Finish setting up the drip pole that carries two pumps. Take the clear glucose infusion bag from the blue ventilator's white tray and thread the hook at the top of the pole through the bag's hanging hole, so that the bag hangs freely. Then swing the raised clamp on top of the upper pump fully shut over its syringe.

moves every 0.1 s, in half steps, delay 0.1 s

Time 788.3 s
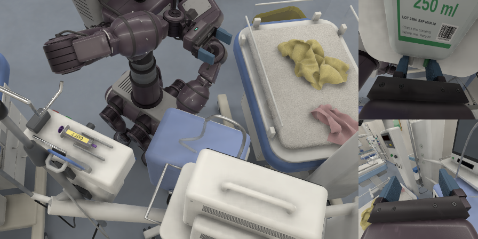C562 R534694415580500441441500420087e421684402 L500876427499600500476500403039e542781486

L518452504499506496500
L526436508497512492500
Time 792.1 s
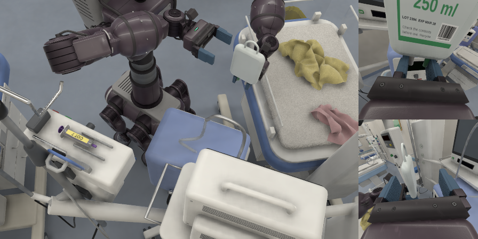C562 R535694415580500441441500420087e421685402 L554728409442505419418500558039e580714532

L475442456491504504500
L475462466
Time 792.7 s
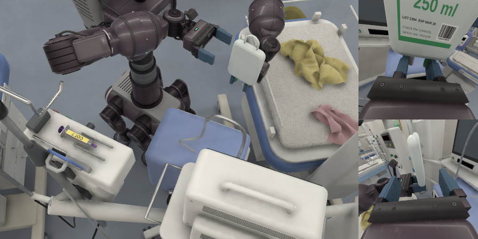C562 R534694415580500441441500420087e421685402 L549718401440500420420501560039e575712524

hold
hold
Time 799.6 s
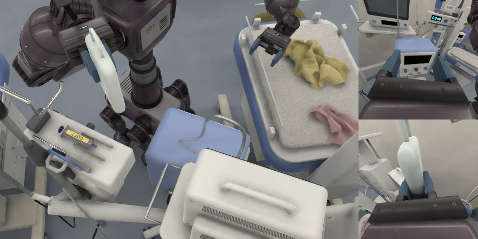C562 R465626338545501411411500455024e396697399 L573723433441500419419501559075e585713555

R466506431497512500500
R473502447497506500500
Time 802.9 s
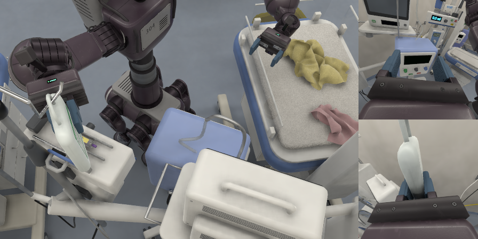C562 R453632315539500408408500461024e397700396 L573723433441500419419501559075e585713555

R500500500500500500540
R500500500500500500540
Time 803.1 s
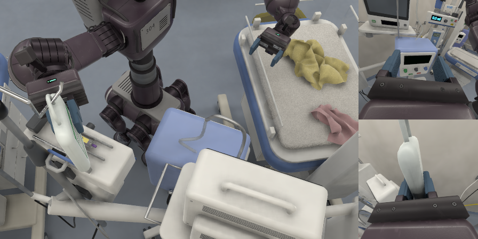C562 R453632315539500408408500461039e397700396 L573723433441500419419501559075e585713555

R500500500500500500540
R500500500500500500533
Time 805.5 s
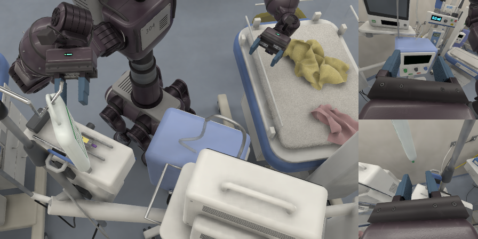C562 R444652337500536407400501500020e391703397 L573723433441500419419501559075e585713555

R467570452524530499500e500504497
R473556463520524500500
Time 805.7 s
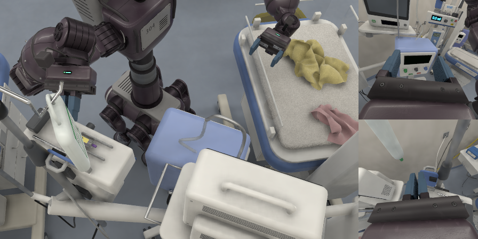C562 R441660331491544411401501511000e391704396 L573723433441500419419501559075e585713555

R485532479513514500500
hold
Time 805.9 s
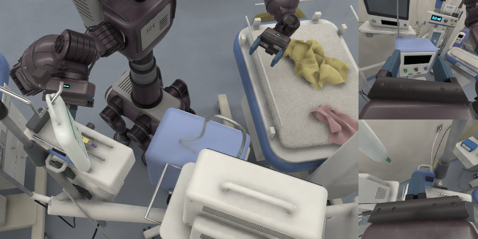C562 R438664329486548414401500517000e391704396 L573723433441500419419501559075e585713555

hold
hold
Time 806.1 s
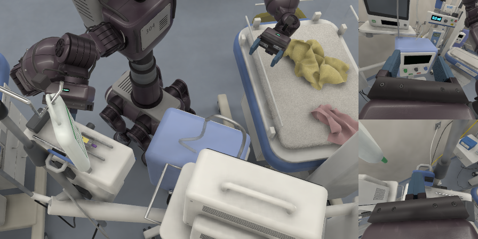C562 R439664329485549414401500517000e391704396 L573723433441500419419501559075e585713555

R495500496
R483504473
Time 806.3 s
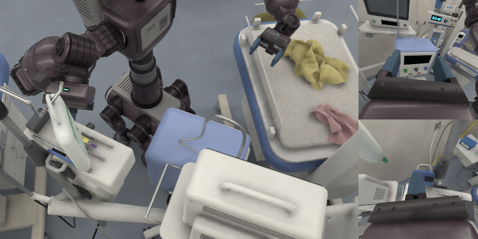C562 R438664329485549414401500517000e391704396 L573723433441500419419501559075e585713555

R466508448500502500500
R462508436
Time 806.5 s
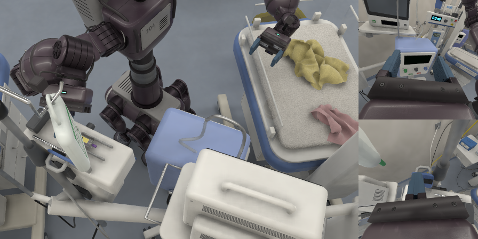C562 R436664324485549414401500517000e391705396 L573723433441500419419501559075e585713555

R468506439
R478506457
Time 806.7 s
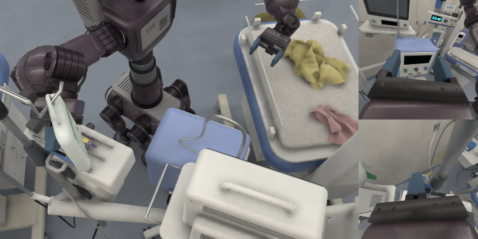C562 R432665318485549414402500518000e391705395 L573723433441500419419501559075e585713555

R487510472
R493518488
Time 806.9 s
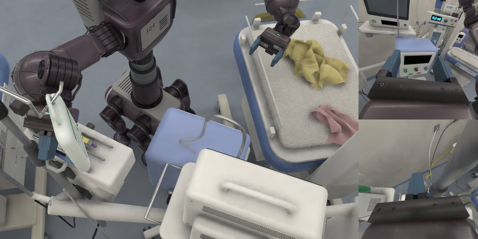C562 R430666315485549414402500518000e391706395 L573723433441500419419501559075e585713555

R499522496
R509520508
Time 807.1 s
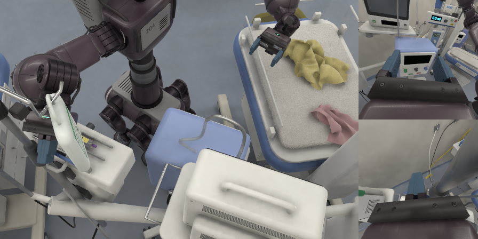C562 R430668314485549414402500518000e390707395 L573723433441500419419501559075e585713555

R519514518
R523506531
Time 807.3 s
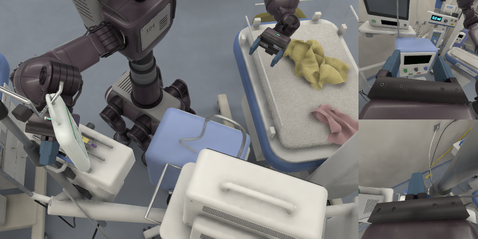C562 R431670316485548414402500518000e389708395 L573723433441500419419501559075e585713555

R523504538
R525508541
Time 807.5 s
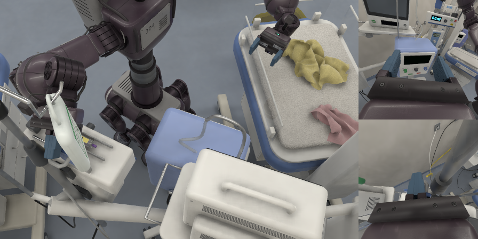C562 R434669320485548414402500518000e389708395 L573723433441500420420501559075e585713555

R525512544
R526516545500500500500
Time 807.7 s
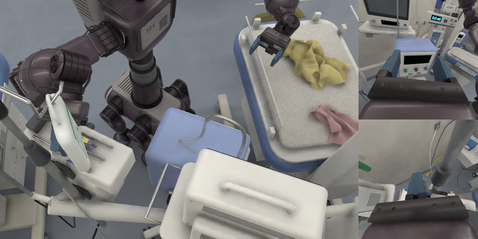C562 R436670324485548414402500518000e388708395 L573723433441500420420501559075e585713555

R523514545
R515494524
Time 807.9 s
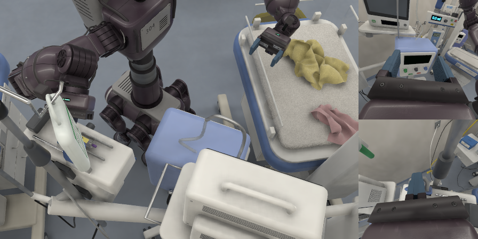C562 R438671329485548414402500518000e388709395 L573723433441500420420501559075e585713555

R506470501
R499466476
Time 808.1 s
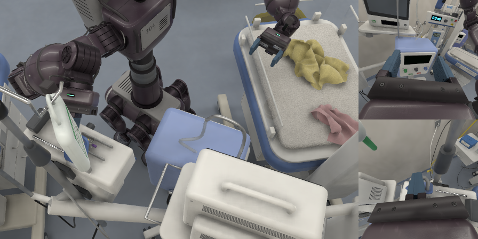C562 R439669329485548414402500518000e389708395 L573723433441500420420501559075e585713555

R494482462e514482502
R486508461
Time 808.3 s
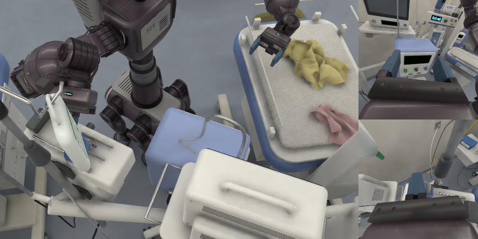C562 R439667326485548414402500518000e391706395 L573723433441500419419501559075e585713555

R481526477
R493534508
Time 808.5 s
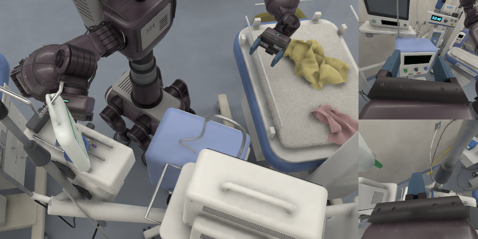C562 R437669323485548414402500518000e389707395 L573723433441500419419501559075e585713555

R512530536
R524532549
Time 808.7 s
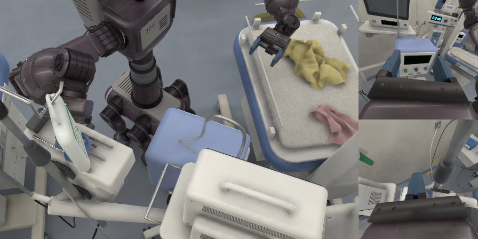C562 R438671327485548414402500517000e388709395 L573723433441500419419501559075e585713555

R523538545
R520542537
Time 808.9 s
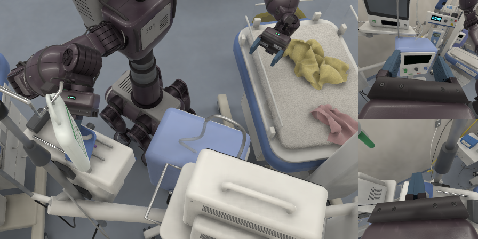C562 R440675331485548414402500518000e386710396 L573723433441500419419501559075e585713555

R519544536
R515542531
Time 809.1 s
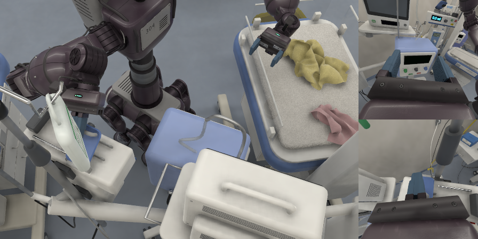C562 R442679335484548414402500518000e385712396 L573723433441500420420501559075e585713555

R512536526
R506526515
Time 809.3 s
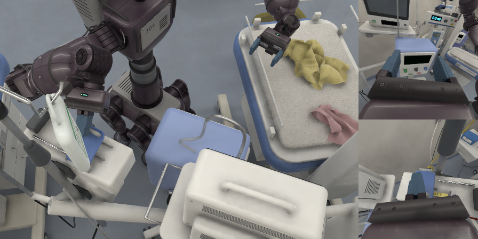C562 R444683337484548414402500518000e383713396 L573723433441500419419501559075e585713555

R504516509
R502508503
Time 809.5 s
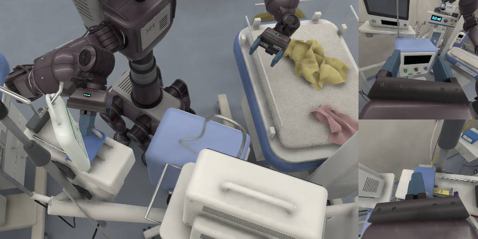C562 R444684338484548414402500518000e383714396 L573723433441500419419501559075e585713555

hold
hold
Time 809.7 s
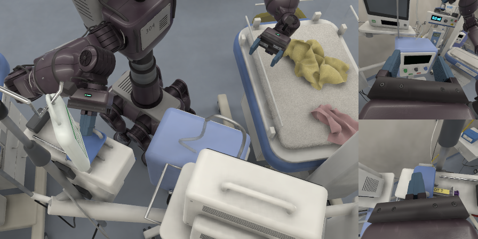C562 R444685339484548414402500518000e382714396 L573723433441500419419501559075e585713555

hold
R500502500
R501504502
R502508503
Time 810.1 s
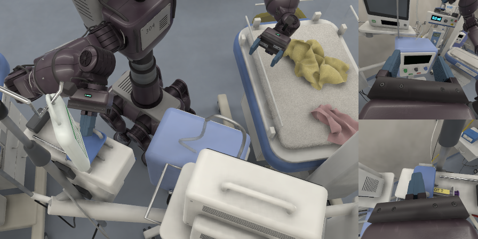C562 R444685339484548414402500518000e382714396 L573723433441500419419501559075e585713555

R502508503
R500508503
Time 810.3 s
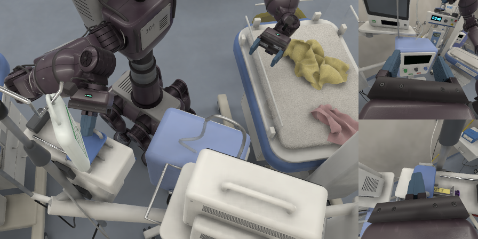C562 R444686339484548414402500518000e382715396 L573723433441500419419501559075e585713555

R500508503
R500500500
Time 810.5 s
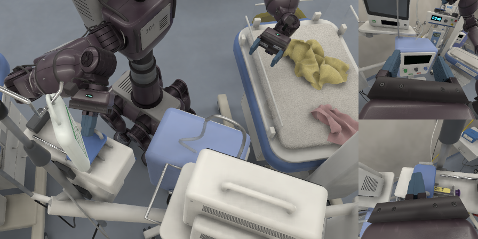C562 R444686339485548414402500518000e382715396 L573723433441500419419501559075e585713555

hold
hold
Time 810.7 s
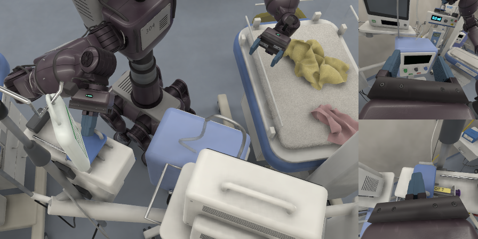C562 R444686339484548414402500518000e382715396 L573723433441500419419501559075e585713555

hold
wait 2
R500492503
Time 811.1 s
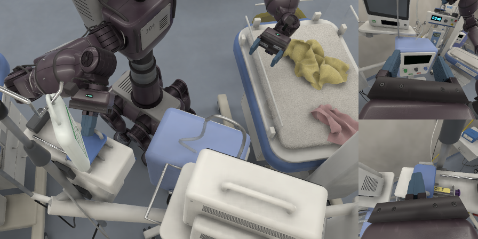C562 R444686339484548414402500518000e382715396 L573723433441500419419501559075e585713555

R503482508502498499525
R513468525504494499500
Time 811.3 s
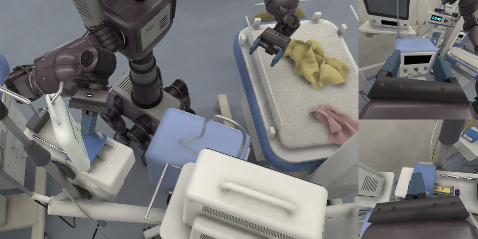C562 R444685340485549414402500517000e383714396 L573723433441500419419501559075e585713555

R523462545510490500540
R536466568514484499540
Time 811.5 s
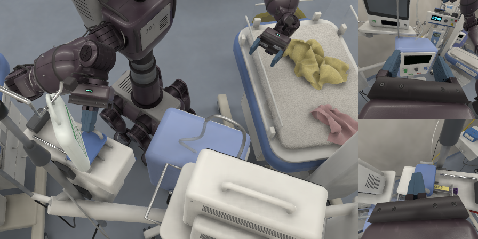C562 R447681344488551415401500514009e385712396 L573723433441500419419501559075e585713555

R543474578519482498540
R537484567519482498540
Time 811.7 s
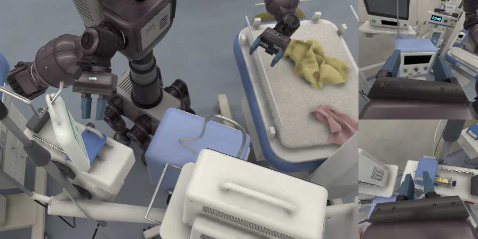C562 R451678351493556418400500508038e387709396 L573723433441500419419501559075e585713555

R526490548514488499540
R512498523507494500540
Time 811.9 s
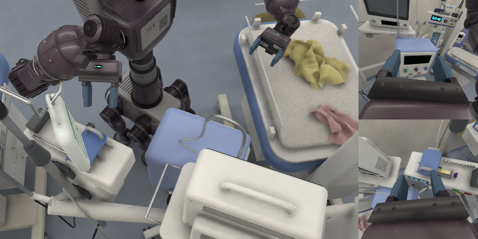C562 R454677357498561421400500503067e389707396 L573723433441500419419501559075e585713555

R503500508502498499527
R500500500
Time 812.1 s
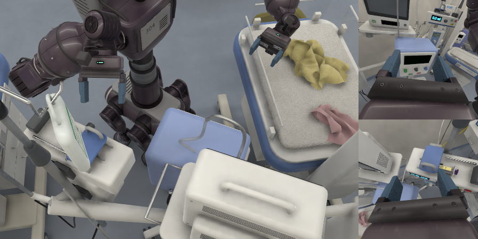C562 R454677358498561421400500502094e389706396 L573723433441500419419501559075e585713555

hold
hold
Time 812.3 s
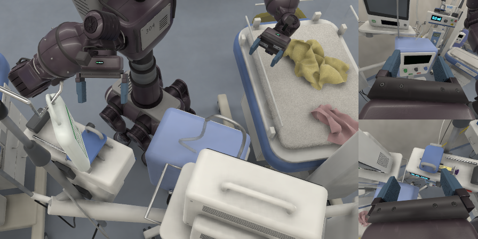C562 R454677358499561421400500502094e389706396 L573723433441500419419501559075e585713555

hold
hold
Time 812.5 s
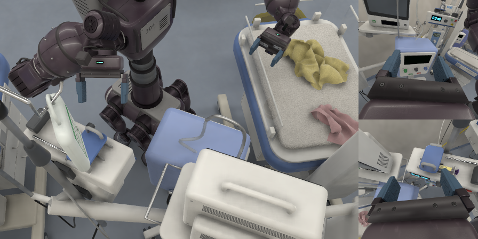C562 R454677358499561421400500502094e389706396 L573723433441500419419501559075e585713555

hold
hold
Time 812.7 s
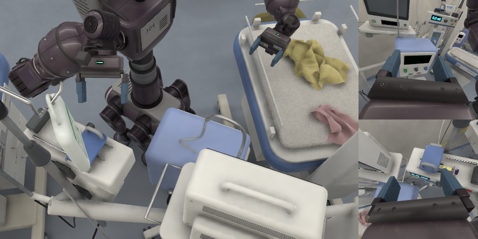C562 R454677358499561421400500502094e389706396 L573723433441500419419501559075e585713555

hold
hold
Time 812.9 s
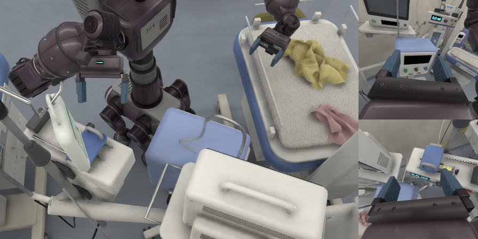C562 R454677358499561421400500502094e389706396 L573723433441500419419501559075e585713555

done
